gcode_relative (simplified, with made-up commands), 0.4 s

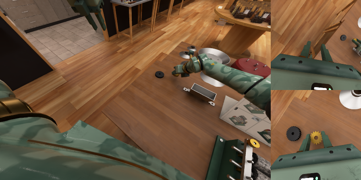R 690 -49 872, 49 28 -82, 48 -88 -1, 37. L 521 372 1148, 34 0 -94, 17 -98 6, 35. Base. Camera 150 29 1319, 53 23 -82, 40 -92 0

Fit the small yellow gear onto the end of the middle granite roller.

T1 G91 G1 X-7.5 Y-7.5 Z8.7 A0.0 B0.0 C0.0 S26.8
